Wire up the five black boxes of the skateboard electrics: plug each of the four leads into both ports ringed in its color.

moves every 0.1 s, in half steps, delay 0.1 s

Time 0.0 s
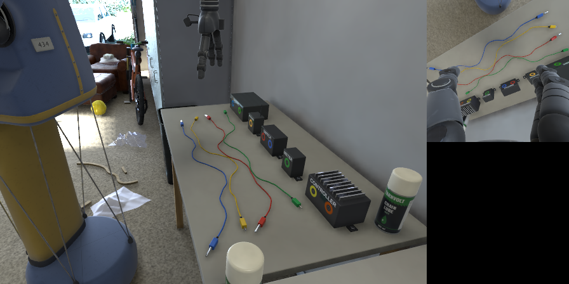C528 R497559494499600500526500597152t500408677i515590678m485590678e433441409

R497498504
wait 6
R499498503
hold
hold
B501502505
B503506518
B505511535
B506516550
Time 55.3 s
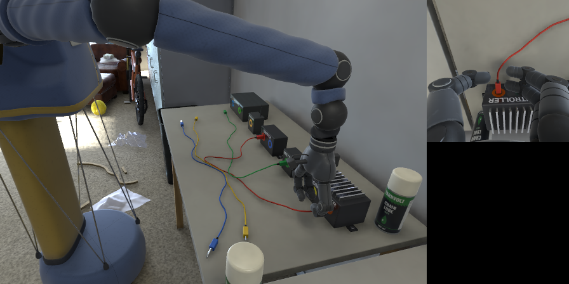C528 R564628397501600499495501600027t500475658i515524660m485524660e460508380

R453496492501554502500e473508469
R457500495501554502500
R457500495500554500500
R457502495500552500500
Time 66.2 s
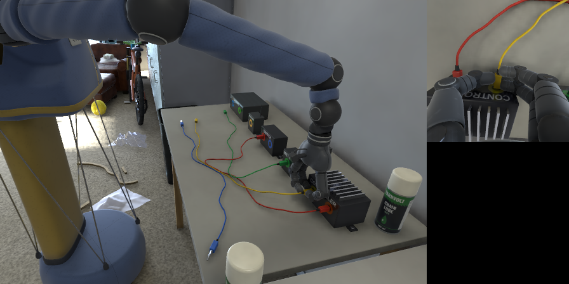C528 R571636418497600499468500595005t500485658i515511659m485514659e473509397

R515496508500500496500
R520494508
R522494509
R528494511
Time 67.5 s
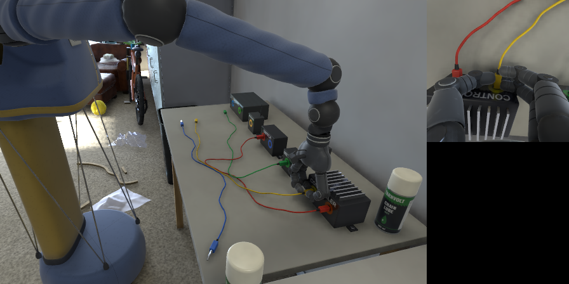C528 R571636418499600500467500595005t500485658i515511659m485514659e472509395

R495494503
R495494503500502500500
hold
hold
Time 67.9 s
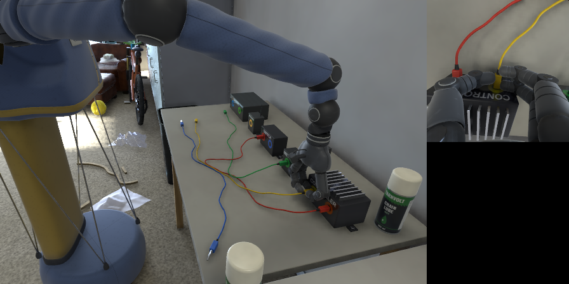C528 R571636418499600500468500595005t500485658i515511659m485514659e472509395

R499494503
R503494505
hold
hold
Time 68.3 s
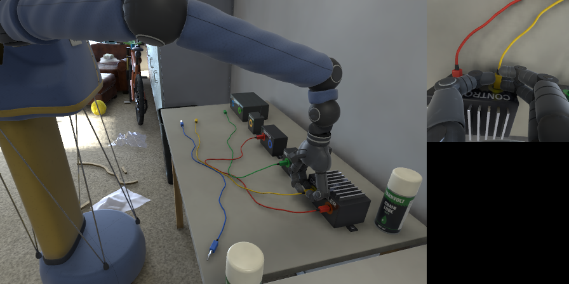C528 R571636418498600500468500595005t500485658i515511659m485514660e472509395

R502494504i500487493m500484492
R504494503t500511493i500493496m500490495
Rt500499498i500504500m500501499
R502494504t500491501i500512501m500509500
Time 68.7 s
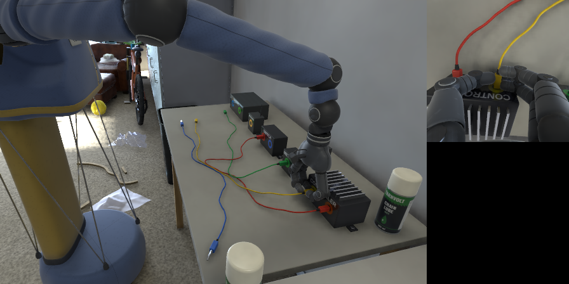C528 R571636418499600500468500595006t500484658i515512659m485514660e472509395

R498494505t500490501i500513501m500510500
R495494507t500491502m500510501
R492490506t500496501i500504501m500509501
R490482503t500499500
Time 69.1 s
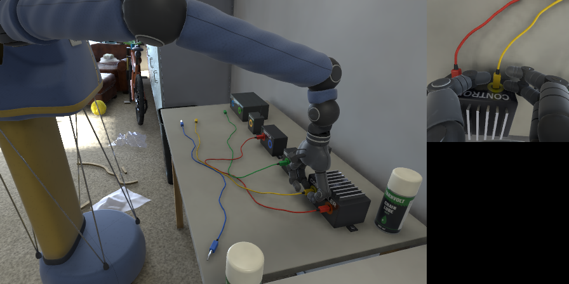C528 R571636419499600500468500595027t500474659i515524660m485524660e472508395

R479474504499494498500
R464468509501486497500m500499500
R448466526502480499500t500501500m500497500
R441466548500474500500
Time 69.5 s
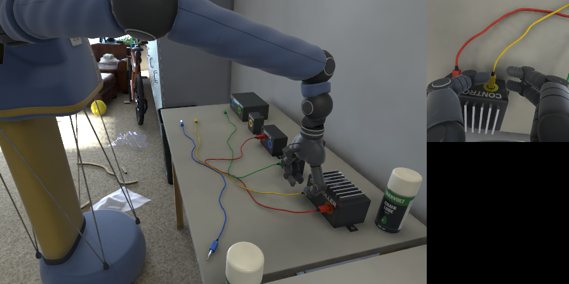C528 R564630421500600500460500592028t500474659i515524660m485526660e467504388

R440474576500470500500m500498500e493476495
R444480596500468500500e502476508
R448486614501470502500m500499500
R452488621501472502500
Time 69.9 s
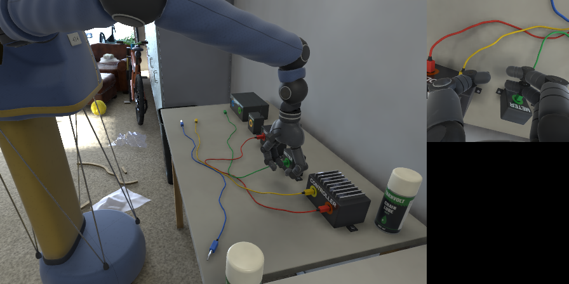C528 R554626437501600500443501582027t500475659i515524660m485524660e465499387

R455490624501472502500
R454490622501472502500e530492545
R455490624501472502500e530486550
R455488624500472500500e533492555
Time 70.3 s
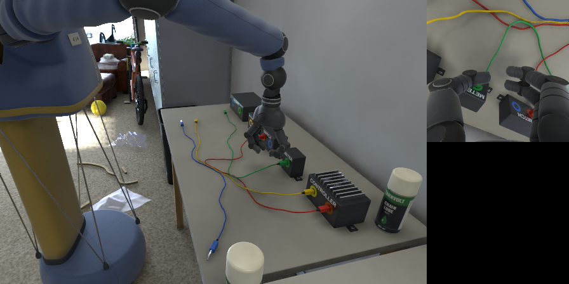C528 R545625463500600500427501568026t500475659i515524660m485524660e470497394

R455490624500472500500e534498559
R454490622501474502500e534496561
R454490622501474502500e534492570
R454488625501472502500e533494573
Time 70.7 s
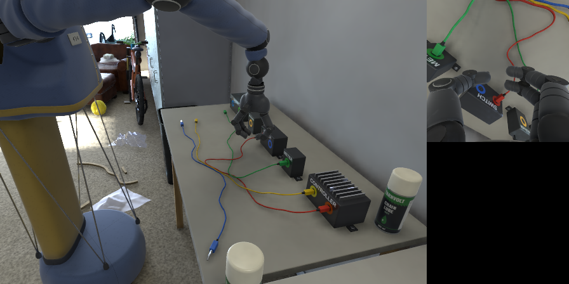C528 R535623492500600499413501550026t500475659i515524660m485524660e479493411

R455488624501472502500e532494576
R454490625502472499500e531498578
R455490624502472499500e529498584
R454490622500472500500e528498589
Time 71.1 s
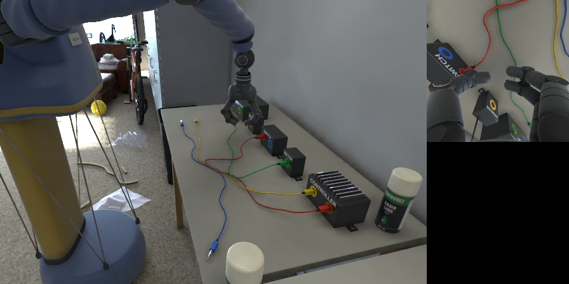C528 R526621519501600500405501531026t500475659i515524660m485524660e485491428

R454490622501472502500e526498595
R454490625501472502500e523500598
R454490625500472500500e519498598
R454492622500472500500e514498603
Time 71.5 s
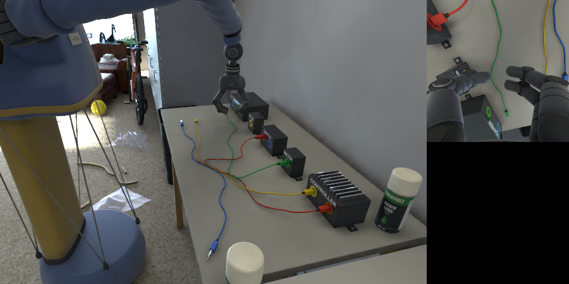C528 R519620542500600500401500513026t500475659i515524660m485524660e490490444

R454490622502472499500e510496603
R456488621502474499500
R456490617500476500500
R458492611500478500500
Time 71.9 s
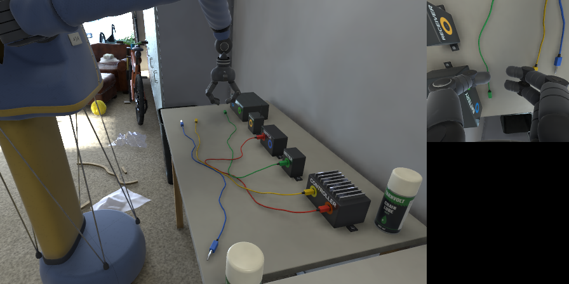C528 R509618571500600500400500491026t500475659i515524660m485524660e492488473

R466492592502482499500
R472492573502488499500e494500564
R482494548500492500500
R488496529
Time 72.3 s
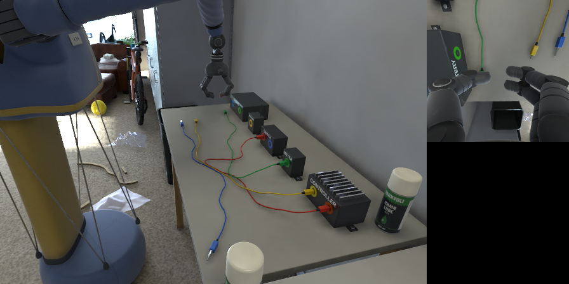C528 R504617586500600500402500481026t500475659i515524660m485524660e492488485

R493498513
R497498504
hold
hold
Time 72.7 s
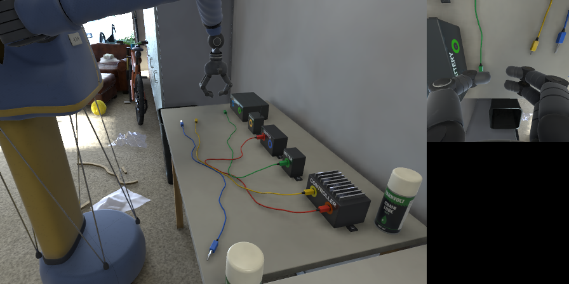C528 R503617588500600500402500480026t500475659i515524660m485524660e491488489

hold
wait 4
R499500503
hold
hold
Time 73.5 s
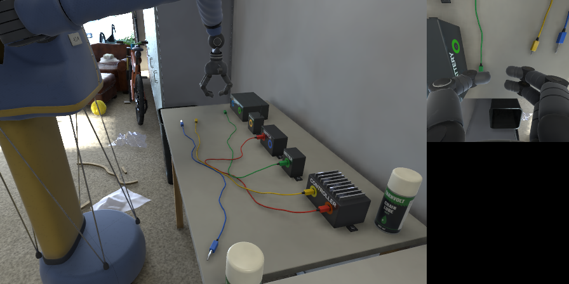C528 R503617588500600500402500480026t500475659i515524660m485524660e491488489

R498498501
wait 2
R498500501500506500500
R497504504500514500500
R497510504497526499500
R498516505493536499500
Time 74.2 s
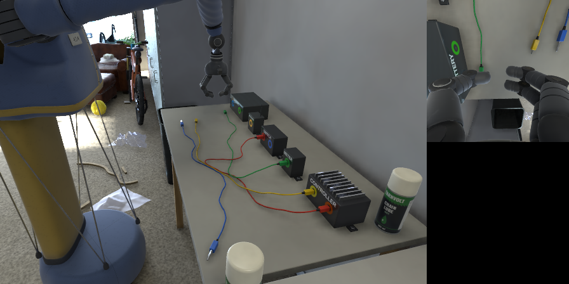C528 R503618588500600500401500487026t500475659i515524660m485524660e492490489

R498520505493546499500
R498522505493552499500e498516535
R498524505492556502500e493500539
R499522507492556502500e496512536
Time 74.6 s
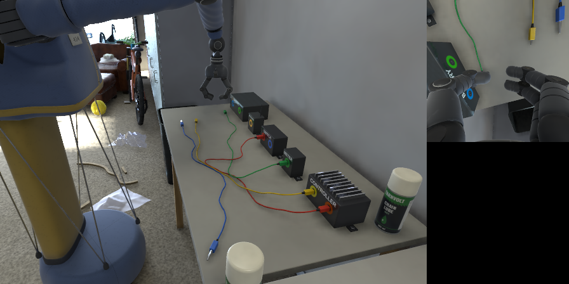C528 R503623589499600494402500522026t500475659i515524660m485524660e491493496

R498522505492556502500e499528530
R497524504493556504500e497516529
R500524504493554504500e498520523
R501522506494554505500e504536512
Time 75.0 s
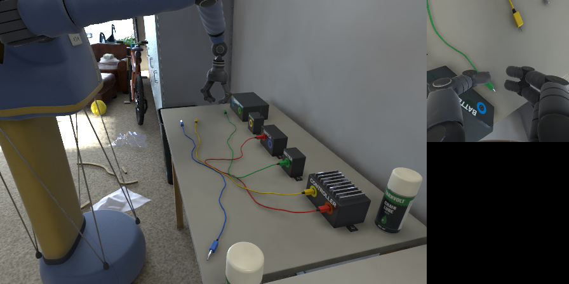C528 R503628590493599490420500560026t500475659i515524660m485524660e491497501

R498524505494554505500e505542506
R499524503496554505500e502526508
R499520503496550505500e502522504
R499516503498542505500e504528495
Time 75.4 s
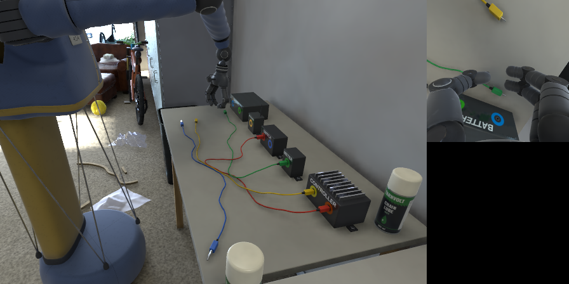C528 R503634590485598491450500586026t500475659i515524660m485524660e492503502

R499512503500530504500
R500506500499518503500
R498502501498508501500
hold
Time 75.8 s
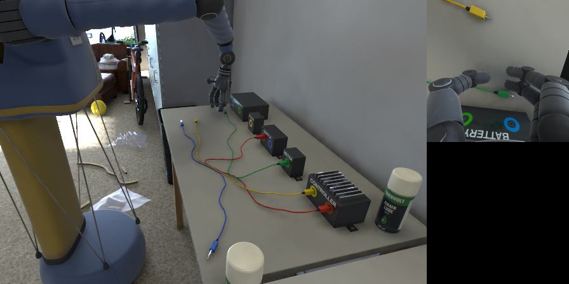C528 R504636591480598493468500595026t500475659i515524660m485524660e492506501

R496498502
hold
hold
hold
hold
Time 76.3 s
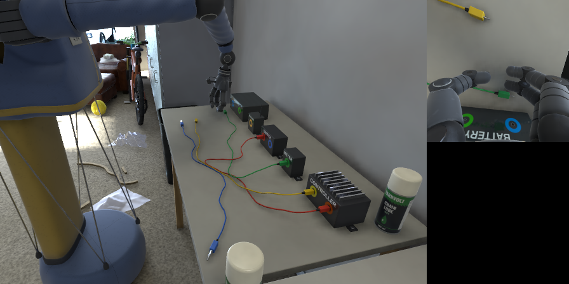C528 R503636591480598493468500595026t500475659i515524660m485524660e492506501

R511500503
R525502505
R540504509
R550508510
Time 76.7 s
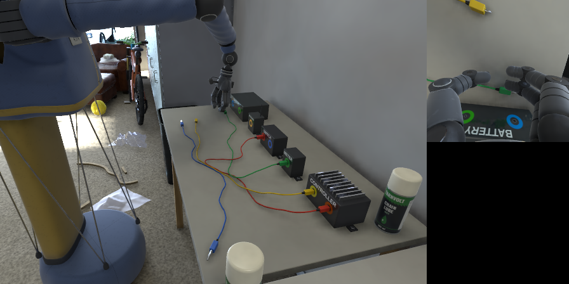C528 R509637591480598493468500595026t500475659i515524660m485524660e492507503

R547512509
R538516508
R521516505
R508516503
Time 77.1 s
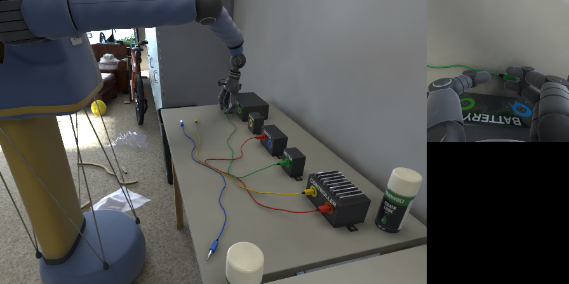C528 R517640593480598493468500595026t500475659i515524660m485524660e491510507

R500514500
R498508501
R498502501
hold
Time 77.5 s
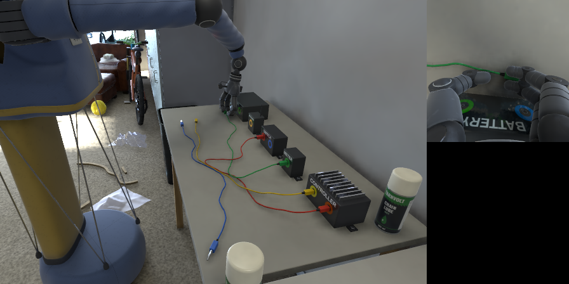C528 R518643593480598493468500595026t500475659i515524660m485524660e491512508

hold
R491500500
R483500497
R473500496e503498492
R468498494
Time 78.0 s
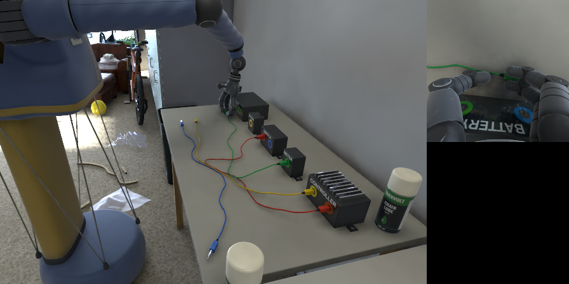C528 R516643593480598493468500595026t500475659i515524660m485523660e491512507

R463498494m500501501
R463500494500500500500
R463500494
R465500493
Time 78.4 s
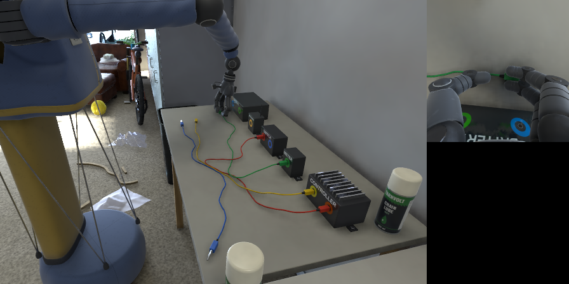C528 R509643591481598493468500595026t500475659i515524660m485523660e492511504

R470500495
R479500497
R488500499
hold
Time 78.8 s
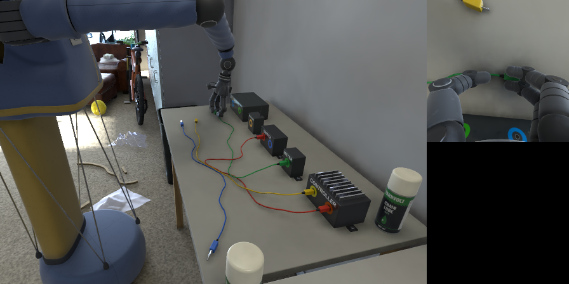C528 R503643590481598494468500595026t500475659i515524660m485524660e493511500

hold
R498496501502500495500
R496490500504500487500
R496484500506494481500
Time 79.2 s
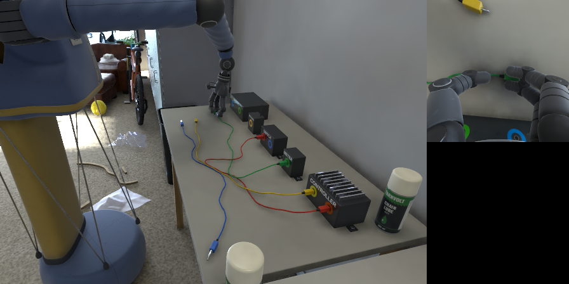C528 R503643590483598494468500595026t500475659i515524660m485524660e493510498

R495482503509488478500e501468479
R494482505508476480500e499468489
R494484505506464486500e499472489
R496490506505454493500e497476499
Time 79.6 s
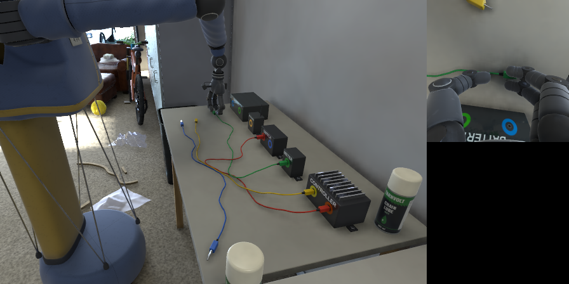C528 R502639591498600499456500590026t500475659i515524660m485524660e493503495

R497496508503448496500
R498496510500446500500
R497498508498444501500
R496496509500444500500
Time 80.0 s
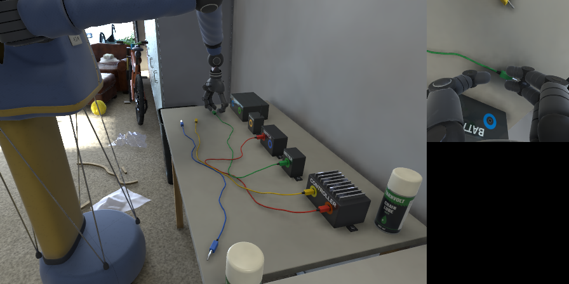C528 R503639592500600500425500567026t500475659i515524660m485524660e492499498

R496496509500446500500e492478520
R496496506500446500500e490472521
R497496508500446500500
R496496509500446500500
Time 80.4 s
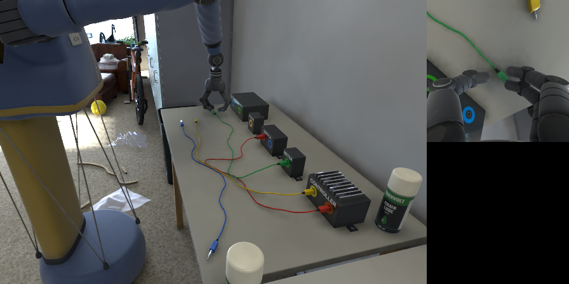C528 R502639593500600500407500536026t500475659i515524660m485524660e490494501

R496496509500446500500
R497496508500452500500
R496498506500458500500
R496498506500470500500
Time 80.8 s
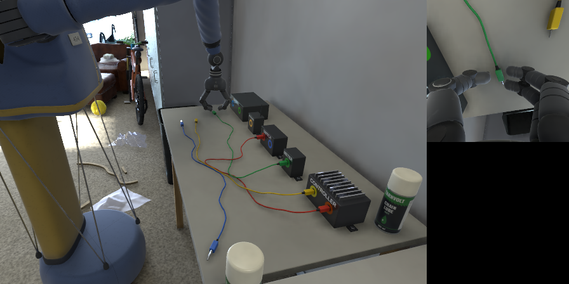C528 R502638595500600500400500494026t500475659i515524660m485524660e488489506

R497496504499482498500
R498496501499492498500
hold
R498498501
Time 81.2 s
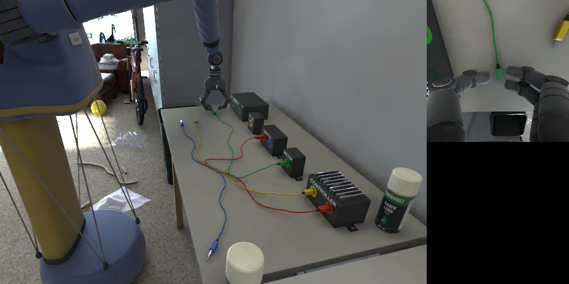C528 R502638595500600500402500482026t500475659i515524660m485524660e488488507

hold
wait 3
R497500499500490500500t500501499i500499499m500498499e498498505
R497506499500478500500t500503499i500497499m500497499
R496512500500474500500t500501499i500499499m500499499e504518500
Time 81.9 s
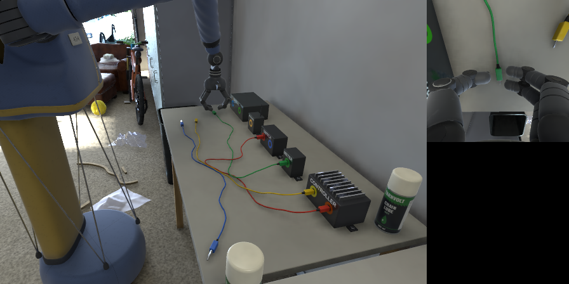C528 R502638595500600500403500477025t500476658i515523660m485523660e487487508

R496520500500476500500t500503499i500498499m500498499e512540492
R497524499500486500500t500499501i500501501m500500501
R500524500t500501500i500499500m500499500
R498516501t500499501i500500501m500500501
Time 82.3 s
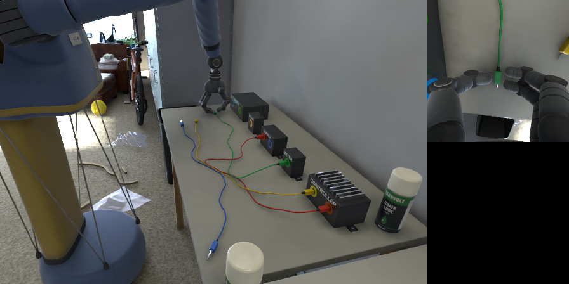C528 R502643595500600500407500464022t500477658i515522660m485522660e489493507

R496508502
hold
hold
Rm500501500
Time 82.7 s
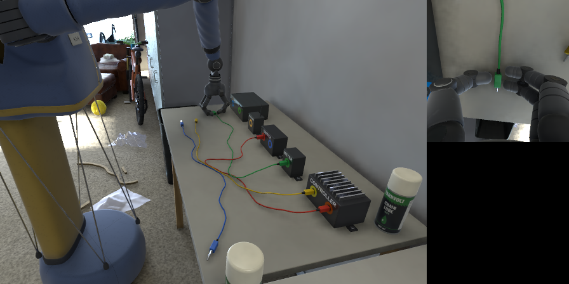C528 R501645595500600500407500464022t500477658i515522660m485521660e489494507

hold
Rt500504500i500496500m500496500
Rt500505500i500495500
R497500499m500495500
Rt500503500i500495500m500496500
Rt500503500i500496500m500496500
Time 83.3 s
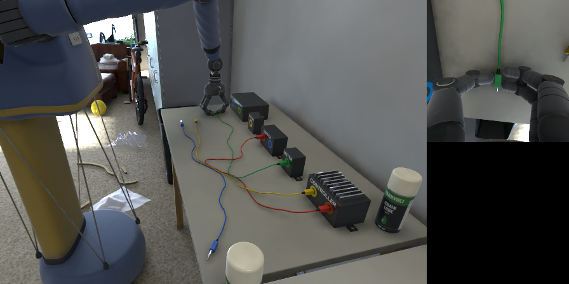C528 R501645595500600500407500464013t500481658i515517660m485517660e489494507

Ri500496500m500496500
Rt500498500i500496500m500501500
Rt500499500i500501500m500500501
Rt500506497i500496498m500495498
